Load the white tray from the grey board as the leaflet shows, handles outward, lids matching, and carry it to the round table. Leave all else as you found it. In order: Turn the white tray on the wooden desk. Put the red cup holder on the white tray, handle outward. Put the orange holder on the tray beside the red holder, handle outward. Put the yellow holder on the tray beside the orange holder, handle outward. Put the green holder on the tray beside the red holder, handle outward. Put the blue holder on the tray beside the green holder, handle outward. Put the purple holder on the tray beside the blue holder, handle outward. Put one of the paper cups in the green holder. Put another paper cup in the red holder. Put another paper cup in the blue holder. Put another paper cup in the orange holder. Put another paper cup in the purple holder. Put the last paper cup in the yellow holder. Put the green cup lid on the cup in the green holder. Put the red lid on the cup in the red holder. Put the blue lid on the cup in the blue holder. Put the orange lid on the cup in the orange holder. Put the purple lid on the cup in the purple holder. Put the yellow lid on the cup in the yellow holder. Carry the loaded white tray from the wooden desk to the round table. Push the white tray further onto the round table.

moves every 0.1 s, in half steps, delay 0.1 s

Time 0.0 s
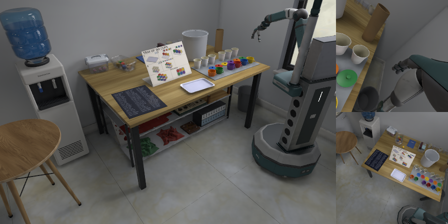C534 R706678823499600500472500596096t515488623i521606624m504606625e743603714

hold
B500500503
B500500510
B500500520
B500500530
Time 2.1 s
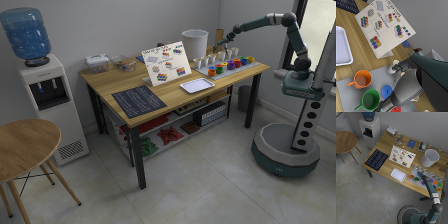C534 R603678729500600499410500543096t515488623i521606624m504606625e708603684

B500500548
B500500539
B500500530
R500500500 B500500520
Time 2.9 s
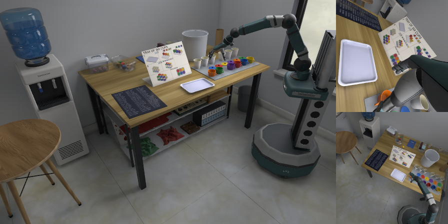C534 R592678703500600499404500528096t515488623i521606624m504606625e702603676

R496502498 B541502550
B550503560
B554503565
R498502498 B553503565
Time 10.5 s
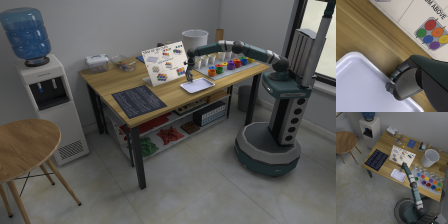C534 R543725699530580448459560569000t516545620i520558623m504557622e626650686

Rt503521490
R500510502
Rt502523488i498484493m500498499
hold
hold
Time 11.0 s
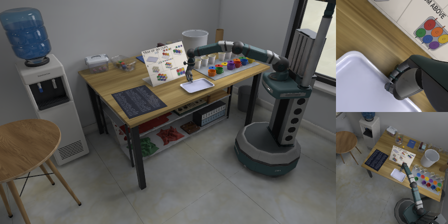C534 R542725700530580448459560569000t517543621i521556624m504556623e626651686

R500488500
R500464502
R500434502
R502416500t503524488i499481492m500493498
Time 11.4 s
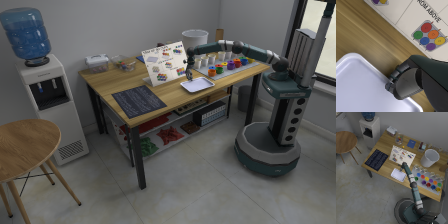C534 R542718700531580448460560569000t516544621i520557624m504558623e627649686

R502410500
R506412500500498500500
R524424493500488500500
R537442484500474498500t505525487i504480491
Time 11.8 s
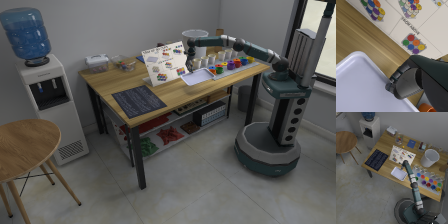C534 R543701700531580449458560568000t515544621i516557624m504556624e628645686

R524468474500458498500
R500490470500444500500
R486500467500438500500
R484500463500438498500
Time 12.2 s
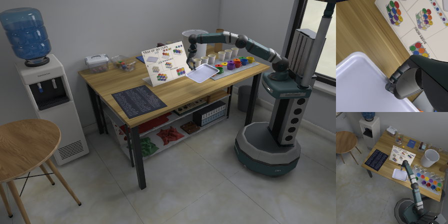C534 R547696695546580462438560550000t515544622i516557624m504556624e631638683

R486500461500438498500
R487502459500438500500
R493500458500438500500
R499502458500438498500
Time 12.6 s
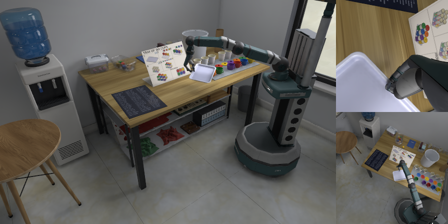C534 R545695686559580491421560512000t515544622i516557624m504556624e624651678

R503508458500438498500
R507516457500438500500
R513534459500440500500
R514554463500446500500
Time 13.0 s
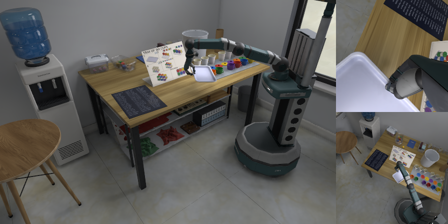C534 R545698679558580515423560480000t515544622i516557624m504556624e624648673

R508574475500464500500t503525487i503479490m501496498
R505584490500484500500
R504584498
R502574500i498483492m500493497
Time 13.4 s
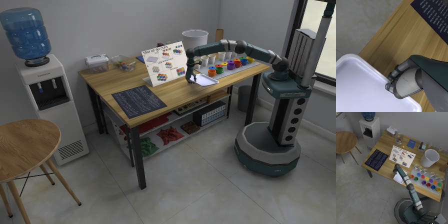C534 R547717675553580528430560463000t515544622i523555624m505559624e626644670

R500556500t503525486i497485493m500491496
R500538500
R502520500t504525486i498483492m500493497
hold
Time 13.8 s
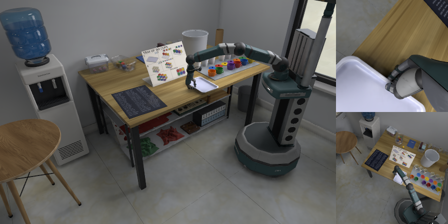C534 R547725675553580528429560463000t515544622i521556624m504557623e625647670

hold
Ri501481491
R502506502t504519491i502484493m500496499
R504506504t501507497i501495498m500499499
R506504506t500499500i499501500m500501500
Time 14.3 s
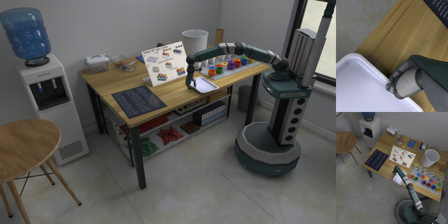C534 R547725675553580528429560463000t514544622i519557624m504557624e625646669

R506502506t500497500i499503500m500504500
R508500505t500500499i499500500m500501500
R508500503t500499500i499502500m500503500
R508500503t500492501i499506500m500508501
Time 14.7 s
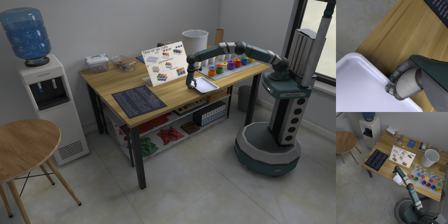C534 R548725676553580528429560463002t514542622i518559624m504559623e626644670

R506498504t500484502i501512501m500514502
R504498504t501487502i503508501
R496500498t501489501i502506500m501516502
R488500493t501494501i502504501m501515502
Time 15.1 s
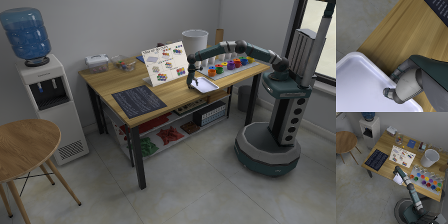C534 R549724676553580528429560463023t515528624i519568625m504566624e626644670

R483490489i502503501m501515502
R483476491500498498500m500513502
R490448495i501499500m500508501
R502420502500498500500m499498500
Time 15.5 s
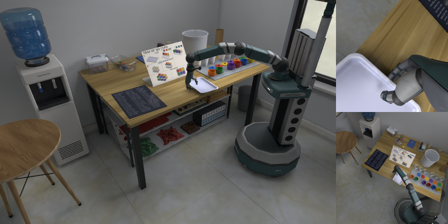C534 R546720675553580528430560462037t515524624i521571626m505581626e625647669

R525414518500490498500m499493500
R551428541500480496500t500507499i500495499m500498499
R578458563500472496500t500501500i500499500m500496500
R597484576498464494500m500494500
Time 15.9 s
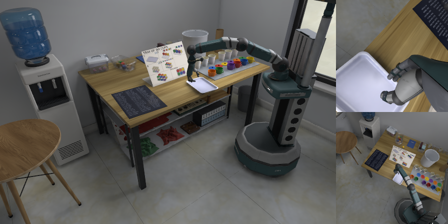C534 R553704681551579534434561455031t515526624i521568625m504577625e633631672

R605496584498462494500m500495500
R608500585498462494500m500494500
R608500585496464494500t500504499i500497499m500499499
R605500584496466492500t501508498i500494498m500498499
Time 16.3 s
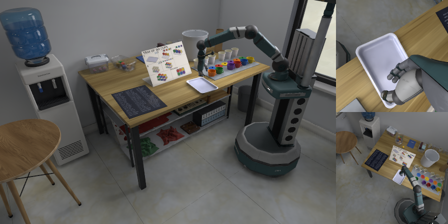C534 R575703699542578545452562438030t515525624i521569626m504571625e648614678

R606500586494468492500t500501500i500498500m500499500
R608500585494470494500t500502500i500498500m500498500
R606500586494472496500t500498501i500502501m500500501
R605498584492472497500t500505499i500497499m500498499
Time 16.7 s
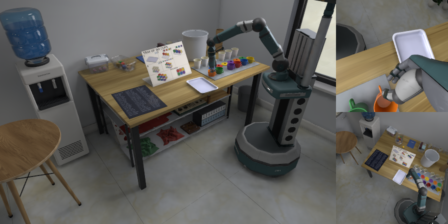C534 R595703716535579551468561427024t515529624i521566625m504570625e659608683

R606498586492474497500t500497500i500502500m500498500
R606500586490478497500t500498500i500501500m500499500
R603500584490480499500t500496501i500503501m500499501
R603498584490480501500m500501501
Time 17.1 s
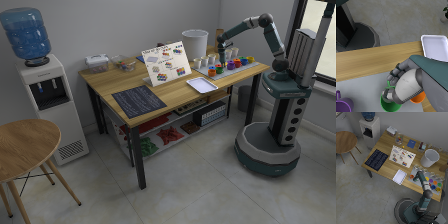C534 R618703735526582552484556419024t515528623i521566625m504568625e670603688

R604498586490482501500t500503500i500498500m500499500
R599500582488484501500t500499500i500499500
R589500575490486503500t499500500m500498500
R576502563492488504500t500499500
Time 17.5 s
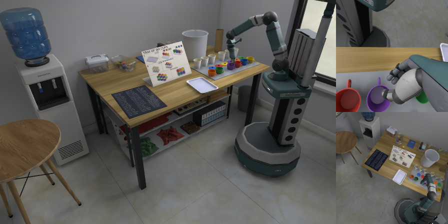C534 R641703753518586548495550413024t515528624i521566625m504568625e679601694

R553510545494490502500m500499500
R530518528496494502500
R511514513
R500504504500500500500
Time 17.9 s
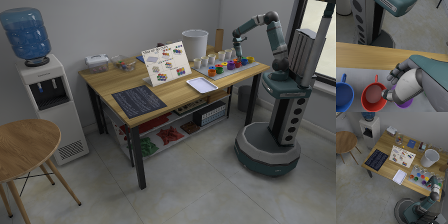C534 R654705764513588545501545411024t515527624i521566625m504566625e683603700

hold
hold
hold
hold
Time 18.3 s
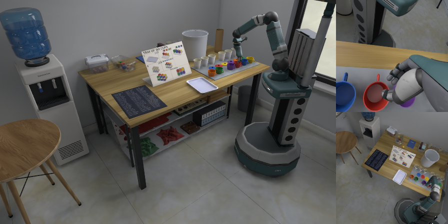C534 R654706764513588545501545411024t515527624i521566625m504566625e683603700

R504520500
R506538500500502500500
R504546500t500504499i500497499m500498499
R502546500t500503500i500497500m500497500
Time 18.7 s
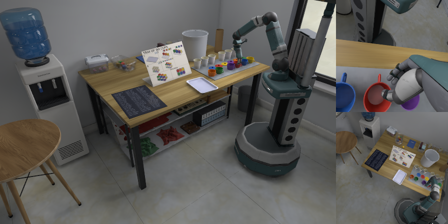C534 R655712764513588545500545411023t515528624i521566625m504566625e682605703

R502538500t501508498i500494498m500497499
R500526500t502519494i499488496m500494498
R500514500t500502500i500499500m500499500
Rt500509498i500495499m500496499
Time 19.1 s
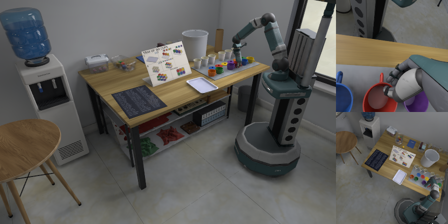C534 R655718764513588545500545411003t517540621i521557623m504561624e680606706

Rt499492503i500505502m500502501
Rt500502500i500498500m500498500
Rt499491503i500505502m500502501
Rt499500502i500499501m500497501
R500500500i500499501m500497501
R500502500t500504500i500496500m500496500
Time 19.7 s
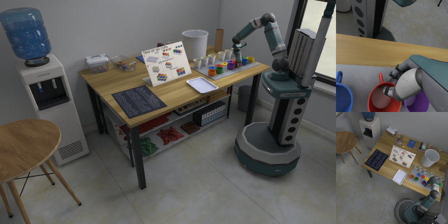C534 R655719764513588545500545411009t515535625i521559625m504560625e680606706

Rt500506500i500496500m500495500
Rt500505500i500495500m500495500
Rt500505500i500496500m500495500
Rt500499500i500495500m500501500
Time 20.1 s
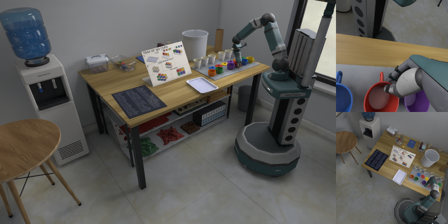C534 R655719764513588545500545411001t515539625i521555626m504555626e680607706

Rt501507498i500497499m500498499
Rt501513495i500494497m500497498
Rt502519493i499493496m500494497
Rt502516493i499492496
